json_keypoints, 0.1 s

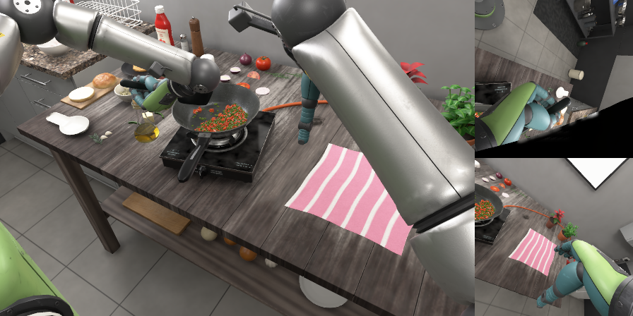R 528 -210 405, 0 0 -100, 100 0 0, 96, tips 15 -12 123, 21 106 124, 4 106 125, -13 107 122, -28 104 102. L 542 299 303, 18 98 6, 54 -15 83, 0, tips 15 -39 123, 21 -54 125, 4 -52 124, -12 -49 122, -28 -55 109. Camera 103 -391 728, 57 48 -67, 61 -79 -6
{"right": {"points": [528.1, -210.3, 524.9, 470.1, -210.2, 404.9, 586.1, -210.3, 404.9], "thumb": [14.9, -12.0, 123.1], "index": [21.1, 105.6, 124.2], "middle": [3.9, 106.3, 125.3], "ring": [-12.6, 106.7, 121.6], "little": [-28.2, 104.3, 102.2]}, "left": {"points": [520.5, 181.0, 295.3, 547.0, 297.3, 311.2, 536.1, 300.4, 294.7], "thumb": [14.6, -39.3, 123.2], "index": [20.9, -53.7, 124.9], "middle": [4.1, -51.5, 124.2], "ring": [-12.5, -48.9, 121.6], "little": [-27.8, -54.9, 109.2]}}

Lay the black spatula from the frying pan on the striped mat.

{"right": {"points": [528.0, -210.4, 525.0, 470.0, -210.2, 405.0, 586.0, -210.4, 405.0]}, "left": {"points": [533.2, 172.7, 304.4, 551.1, 291.6, 310.1, 540.6, 292.3, 293.0], "thumb": [15.2, -44.5, 122.1], "index": [20.4, -49.4, 123.1], "middle": [4.1, -51.4, 124.2], "ring": [-12.5, -48.7, 121.6], "little": [-27.4, -53.3, 108.7]}}
